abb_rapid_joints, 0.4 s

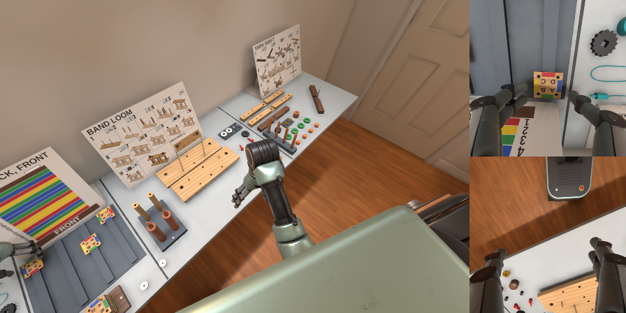R joints -1 -6 117 -6 -115 -93, 394 -216 135, 0 0 -100, 0 100 0, 126, tips 0 -75 146, 12 74 147, -12 74 147. L joints 28 35 46 31 -80 -92, 496 559 49, 0 0 -100, -37 93 0, 64, tips 0 41 145, 12 -40 147, -12 -40 147. Torso joints 887. Base. Camera 123 -27 786, 55 -23 -80, -38 -92 0
T_ROB_R: MoveAbsJ [-1.3,-5.8,116.5,-6.3,-115.1,-92.8], vmax, fine, tool0;
T_ROB_R: g_MoveTo 126.1;
T_ROB_R: Set_thumb [0.0,-74.9,145.6];
T_ROB_R: Set_index [11.5,73.6,146.7];
T_ROB_R: Set_middle [-11.5,73.6,146.7];
T_ROB_L: MoveAbsJ [27.7,34.9,46.1,31.0,-80.2,-91.8], vmax, fine, tool0;
T_ROB_L: g_MoveTo 63.6;
T_ROB_L: Set_thumb [0.0,41.0,145.4];
T_ROB_L: Set_index [11.5,-39.6,146.6];
T_ROB_L: Set_middle [-11.5,-39.7,146.8];
Set_torso [887.3];
Set_base [0.0,0.0,0.0];

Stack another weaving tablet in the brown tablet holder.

T_ROB_R: MoveAbsJ [-1.2,-5.7,116.4,-6.3,-115.1,-92.8], vmax, fine, tool0;
T_ROB_L: MoveAbsJ [27.6,34.7,45.7,30.6,-79.6,-91.8], vmax, fine, tool0;
T_ROB_L: g_MoveTo 63.9;
T_ROB_L: Set_thumb [0.0,40.7,145.4];
T_ROB_L: Set_index [11.5,-39.8,146.7];
T_ROB_L: Set_middle [-11.5,-39.8,146.8];
